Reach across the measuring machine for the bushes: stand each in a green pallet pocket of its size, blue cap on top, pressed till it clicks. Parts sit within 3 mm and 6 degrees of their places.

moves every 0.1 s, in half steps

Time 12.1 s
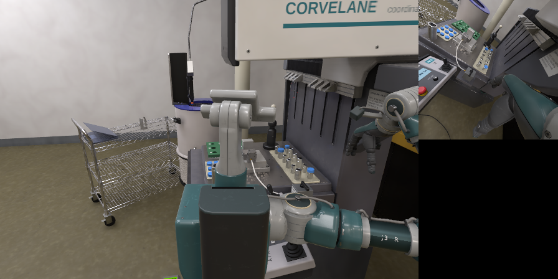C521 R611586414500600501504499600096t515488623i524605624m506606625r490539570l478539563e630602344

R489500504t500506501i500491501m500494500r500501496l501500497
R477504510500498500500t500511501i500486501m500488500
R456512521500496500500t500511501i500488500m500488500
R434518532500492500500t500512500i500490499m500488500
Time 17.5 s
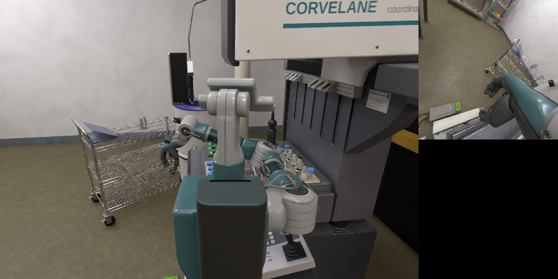C521 R454624491500600500419500558037t515520624i524573625m506573625r490540566l479539560e551602460

R498440499e497446500
R498448499e497452500
R500460497e500462500
R500462497e500464500
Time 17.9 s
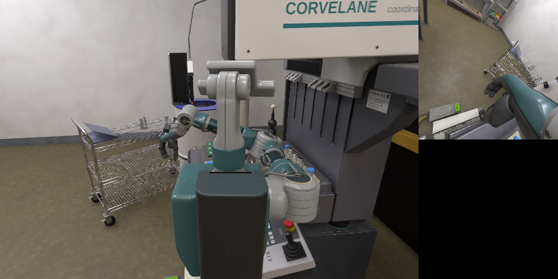C521 R454613491500600500418500558037t515520624i524573625m506573625r490540566l479539560e551592460

R500460497e500462500
R498460499e498462499
R498456499e497456500
R498456499e500456500
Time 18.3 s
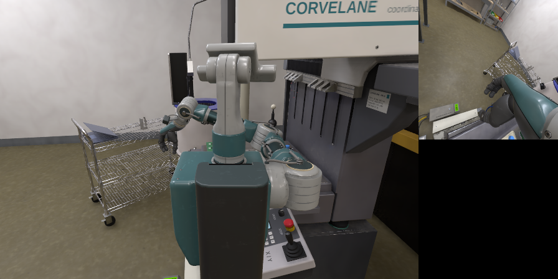C521 R454605491500600500418500558037t515520624i524573625m506573625r490540566l479539560e551584460

R500462497e500462500
R500462497e500462500
R500456497e500458500
R500456497e500460500
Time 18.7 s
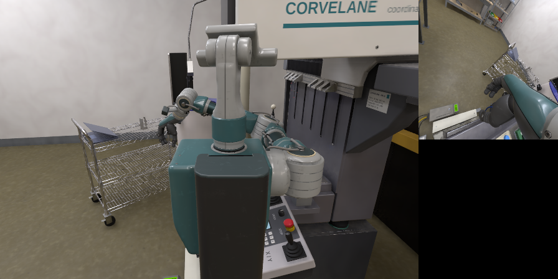C521 R454597491500600500418500558037t515520624i524573625m506573625r490540566l479539560e551576460

R500462497e498466499
R498460499e498462499
R498454499e498454499
R500450497e500452500
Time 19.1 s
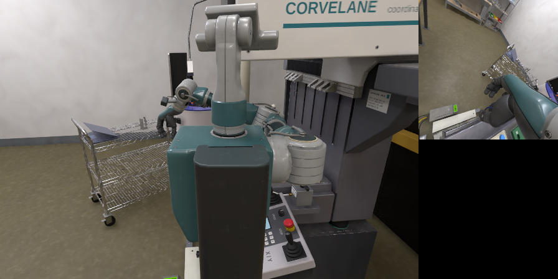C521 R454590491499600500419500558037t515520624i524573625m506573625r490540566l479539560e551567460

R500454497e500454500
R500456497e500456500
R498460499e500458500
R498468496e500464500
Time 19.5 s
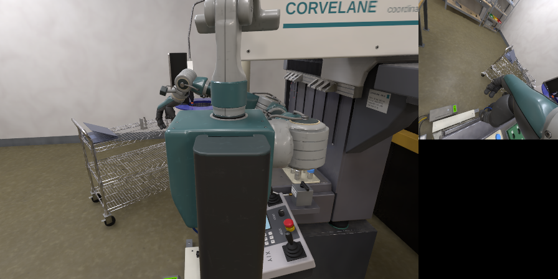C521 R454579491500600500418500558037t515520624i524573625m506573625r490540566l479539560e551558460

R498480496e500478500
R500490497
hold
hold
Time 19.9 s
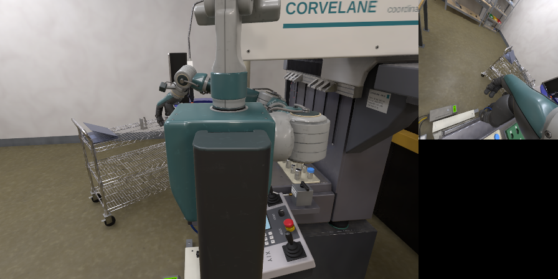C521 R454577491500600500418500558037t515520624i524573625m506573625r490540566l479539560e551555460

hold
hold
B500496506
B499490517
B499482532
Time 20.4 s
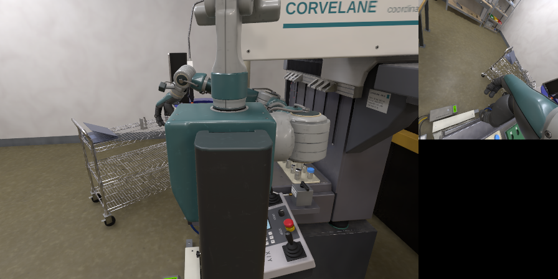C521 R453577490500600500417500557037t515520624i524573625m506573625r490540566l479539560e551555461

B498475544
B498468555
B498462564
B499458572
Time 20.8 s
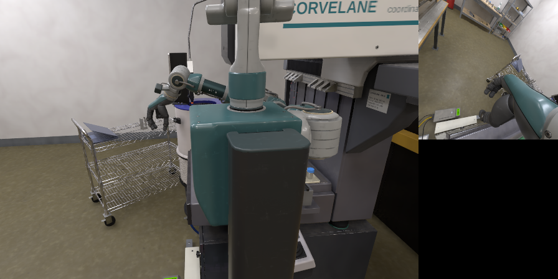C521 R447577479500600500410500544037t515520624i524573625m506573625r490540566l479539560e548555465

B499455578
B499453581
B499452583
B499453582
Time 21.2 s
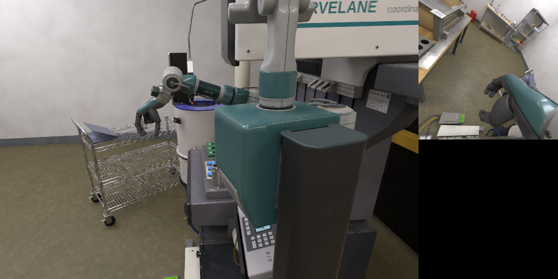C521 R441577462500600500403500523037t515520624i524573625m506573625r490540566l479539560e543555470

B499455579
B498458573
B498462566
B498467557
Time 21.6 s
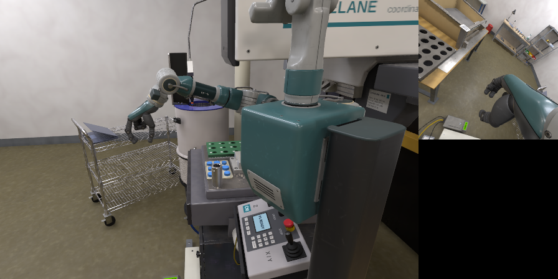C521 R439577445500600500400500502037t515520624i524573625m506573625r490540566l479539560e537555474

B499473546
B499480534
B499488522
B499495511
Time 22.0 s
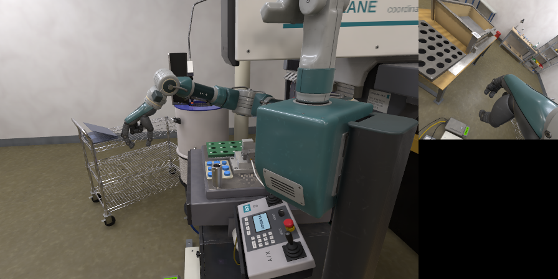C521 R440577437500600500400500491037t515520624i524573625m506573625r490540566l479539560e533555476

R499500494 B499499510
B499499521
B498498539
B497497554
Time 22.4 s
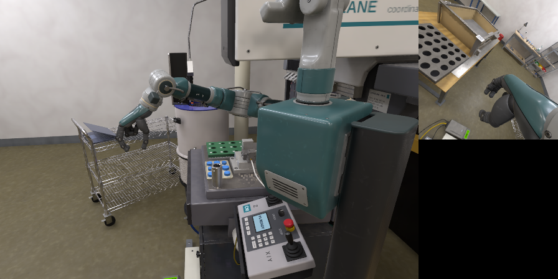C521 R437577429500600500401500486037t515520624i524573625m506573625r490540566l479539560e529555474

B497496565
B496495572
B496495577
B496495578
